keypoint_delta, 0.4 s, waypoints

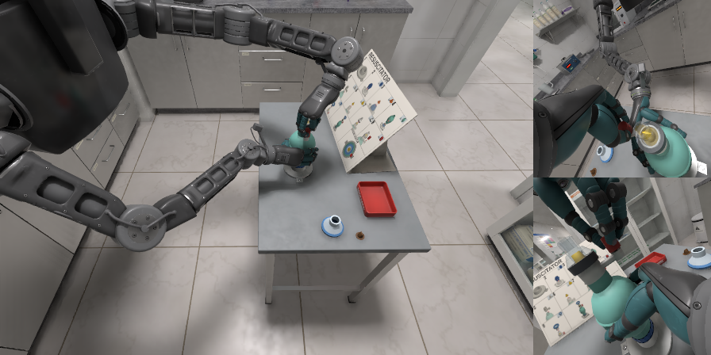R 124 630 646, 47 40 78, 86 0 -52, 86, tips 15 -4 125, 21 99 126, 4 94 126, -13 93 122. L 124 517 598, -1 100 -3, 71 3 70, 13, tips 15 -31 124, 24 -58 125, 6 -59 125, -10 -43 56. Base. Camera 748, 0 78 63, 100 0 0

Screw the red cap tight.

R500501501513499493488499508t498522502i500495501m500490499r500496500 L499500499514500513490500492t500508500i500490500m500491500r500501503 B500500500
